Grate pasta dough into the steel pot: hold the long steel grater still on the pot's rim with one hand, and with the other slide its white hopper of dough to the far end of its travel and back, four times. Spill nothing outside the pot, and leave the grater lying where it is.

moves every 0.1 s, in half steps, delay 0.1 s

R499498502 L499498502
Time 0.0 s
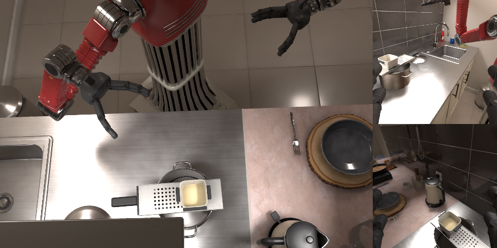C570 R447744347579526444441507420126t518426647i518574647m482574647r482426647e368804381 L552778428415514449448496585126t518574647i518426647m482426647r482574647e576823514

R499502502 L499502502
R499512502e511520494 L499512502e502514501
R500526500e516536488 L500526500e503528503
R501538498e516548488 L500540500e503540503
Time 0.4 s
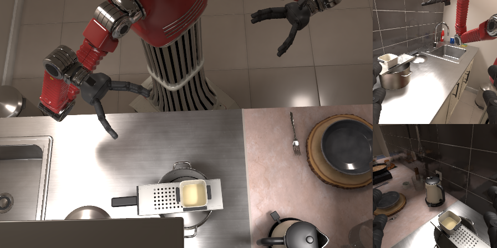C570 R447747347579526444441507420126t518426647i518574647m482574647r482426647e369805381 L552780428415514449448496585126t518574647i518426647m482426647r482574647e576824514

R501548498e517558493 L500548500e502546504
R499552502e517560496 L499550502e499548504
R497546503e512552495 L499544502e500546503
R499544502e510550495 L500544500e502546501
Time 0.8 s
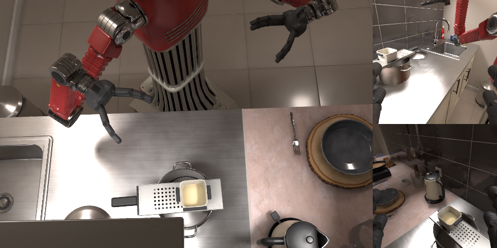C570 R447757347579526444441508420126t518426647i518574647m482574647r482426647e372817379 L552790428415514449448496585126t518574647i518426647m482426647r482574647e576834515

R500544500e508548494 L500544500e503546500
R500542500e508548494 L500542500e503546500
R499540502e509546492 L499540502e503546500
R499540502e509546492 L499542502e503546500
